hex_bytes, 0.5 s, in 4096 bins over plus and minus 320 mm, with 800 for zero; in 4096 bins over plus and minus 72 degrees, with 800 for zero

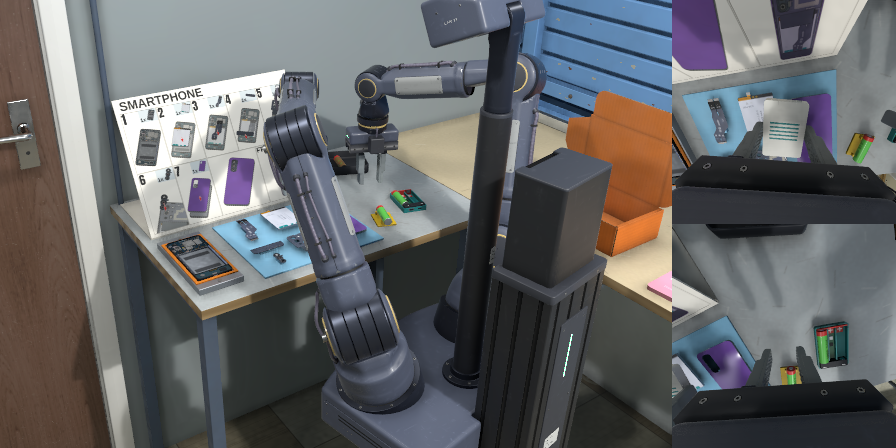R 87 740 1573, 0 100 0, 97 0 24, 34. L -69 725 1489, 0 100 0, 94 0 33, 57. Base. Camera 808, 1 48 88, 100 -1 0

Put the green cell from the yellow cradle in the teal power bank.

61F829821801801821B08800800800800800800917800800800
